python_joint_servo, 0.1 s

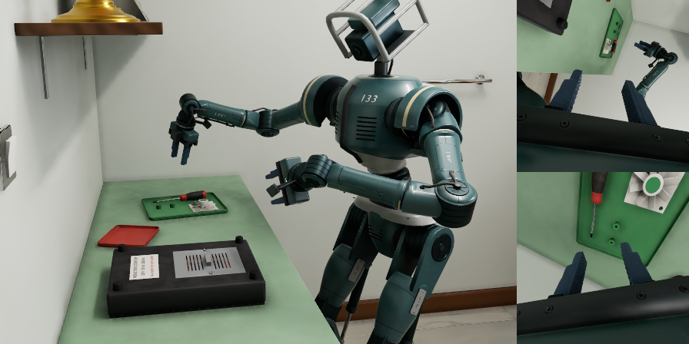R joints 8 69 11 88 -131 100 156, 388 -635 192, 9 -31 -95, -22 92 -32, 48. L joints 51 50 -58 114 -69 48 41, 406 31 241, 0 -91 -42, -1 -42 91, 56. Torso joints 414. Base. Camera 1179 1267 659, -49 -83 -25, -86 51 -1
right.servo_j([0.143, 1.196, 0.201, 1.533, -2.285, 1.746, 2.714])
right.gripper.move(0.048)
left.servo_j([0.896, 0.868, -1.015, 1.992, -1.196, 0.842, 0.719])
left.gripper.move(0.056)
torso.move(0.414)
base.move(0.000, 0.000, 0.000)

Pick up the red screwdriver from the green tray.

right.servo_j([0.198, 1.202, 0.163, 1.412, -2.265, 1.802, 2.749])
